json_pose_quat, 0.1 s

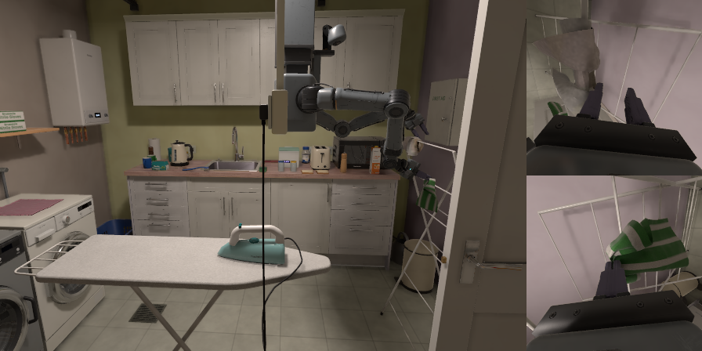R 645 -201 1134, 90 -15 -41, -41 7 -91, 2. L 759 58 1316, 59 -10 -80, 79 -13 60, 40. Base. Camera -308 -1613 1497, 9 97 -23, 100 -9 0
{"right": {"position": [0.645, -0.201, 1.134], "rotation": [0.351, -0.544, 0.640, -0.414], "gripper": 0.002}, "left": {"position": [0.759, 0.058, 1.316], "rotation": [0.241, 0.724, 0.614, 0.203], "gripper": 0.040}, "base": [0.000, 0.000, 0.000]}

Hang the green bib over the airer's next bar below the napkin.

{"right": {"gripper": 0.003}, "left": {"position": [0.759, 0.058, 1.319], "rotation": [0.240, 0.721, 0.617, 0.205]}}
